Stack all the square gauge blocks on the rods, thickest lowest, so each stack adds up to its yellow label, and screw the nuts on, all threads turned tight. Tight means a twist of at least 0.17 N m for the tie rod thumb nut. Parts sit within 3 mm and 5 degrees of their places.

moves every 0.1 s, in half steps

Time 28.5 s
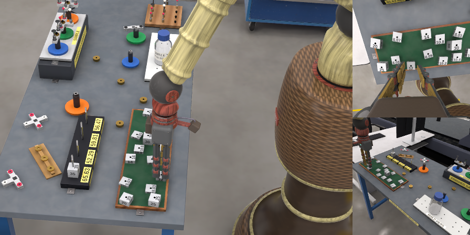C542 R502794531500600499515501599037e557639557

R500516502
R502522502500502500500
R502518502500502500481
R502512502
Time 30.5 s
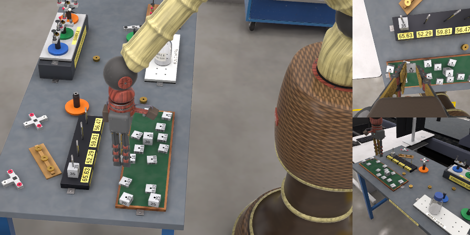C542 R472783530501600499511501599027e547646559

R392462502
R398466501500496502500
R404474499500496502500
R420482500500496502500
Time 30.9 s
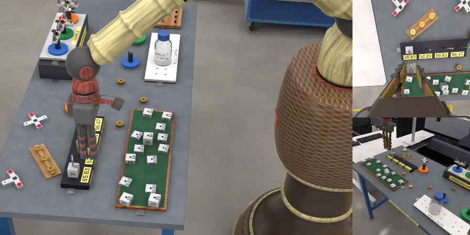C542 R451776530501600499508501600027e538657560

R437490501500496502500
R461498500
R480504500
R494504501498500502500
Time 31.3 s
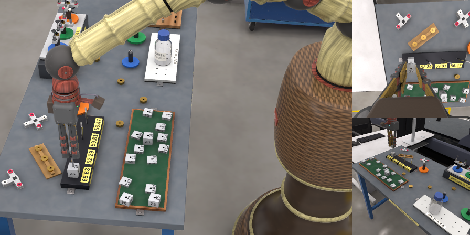C542 R441776530500600500506500600027e534666560

hold
hold
hold
hold
